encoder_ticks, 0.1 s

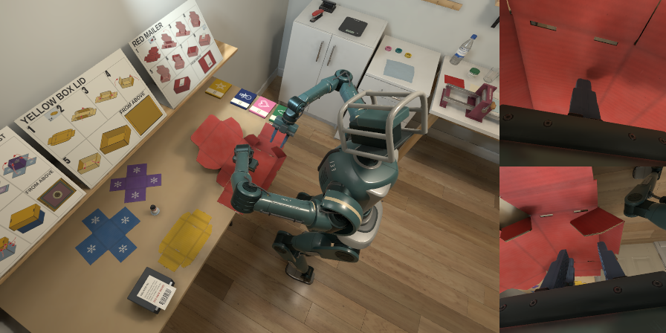R joints 93 54 -91 124 -85 64 -25, 394 -108 917, 11 43 -90, -99 -3 -14, 45. L joints 106 25 -122 96 -67 52 -31, 467 52 836, -1 -26 -97, 100 -1 -1, 0. Torso joints 316. Base. Camera 168 716 1957, 22 -51 -83, -88 -48 6
3110,2667,1012,3458,1084,2780,1764,45,3256,2328,664,3137,1281,2637,1690,0,316,0,0,2048

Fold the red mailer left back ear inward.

3121,2488,994,3316,1097,2851,1821,45,3280,2439,686,3161,1333,2672,1576,0,317,0,0,2048
